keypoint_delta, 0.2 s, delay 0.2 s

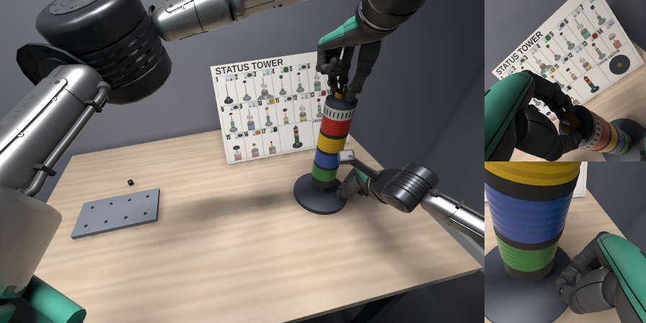R 219 467 381, -34 92 19, 47 -1 88, 0, tips 13 42 123, 17 50 125, 6 45 63, -10 43 56, -22 42 51. L 177 197 407, 0 100 1, 18 1 -98, 22, tips 16 -28 125, 24 -64 126, 6 -65 126, -10 -40 66, -22 -39 59. Base. Head 25 33. Camera 1257, -5 66 75, 100 7 0

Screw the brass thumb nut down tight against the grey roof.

R502515500501500498501500498t504521491i505478489m500500500r500500500l500500500 L500502502478500521523501477t501476491i499512496m499512495r500500495l502499496 B500500500
